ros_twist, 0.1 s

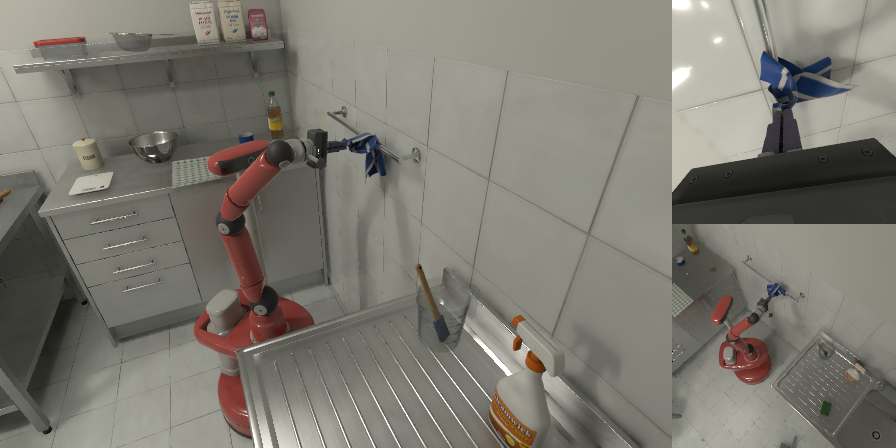R 350 180 1233, 51 85 -13, -6 -12 -99, 2. Camera 822 -875 1641, -37 77 -52, 91 41 -5

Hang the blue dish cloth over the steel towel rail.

twist: {linear: {x: 0.060, y: 0.059, z: -0.177}, angular: {x: -0.62, y: 0.40, z: -0.03}}
gripper: {position: 0.001}
